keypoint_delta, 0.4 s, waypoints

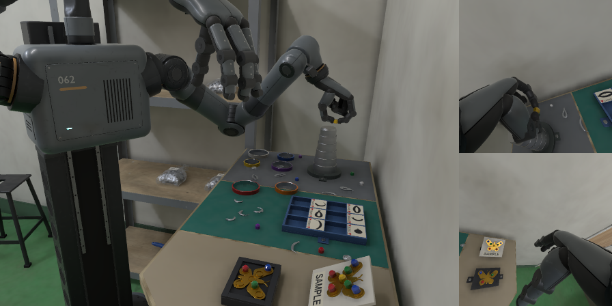R -11 68 491, 0 100 0, 63 0 -77, 96, tips 17 -13 122, 29 106 123, 6 107 125, -18 107 121. L 305 244 961, 0 100 0, -100 0 -4, 0, tips 17 -35 107, 25 -57 108, 6 -45 64, -14 -43 57. Base. Camera 440, 0 33 94, 100 -1 0

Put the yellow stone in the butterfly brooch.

R500500500 L465498403500500500500500499t501495498i500506497m500500499r500500499 B500500500
